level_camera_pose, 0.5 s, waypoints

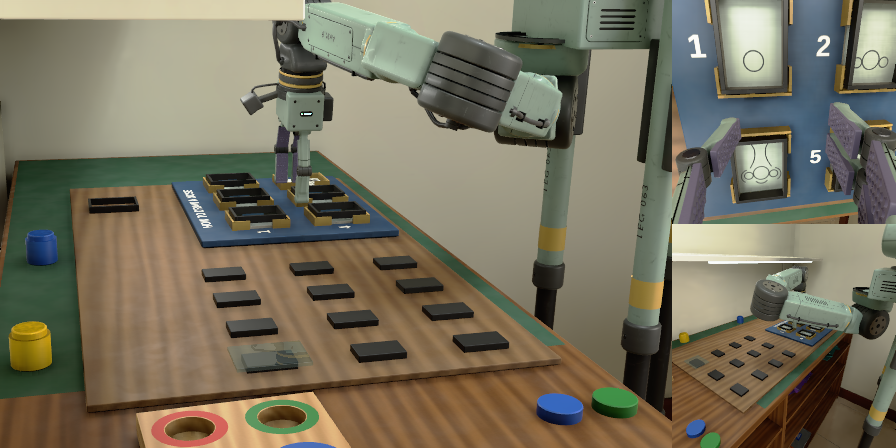R -53 333 1403, -4 99 14, -27 -14 95, 70. Base. Camera 1209, 1 27 96, 100 -2 0
R487583601496599514473486595070 B500500500

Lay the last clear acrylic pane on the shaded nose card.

R487584551498600508473492596070
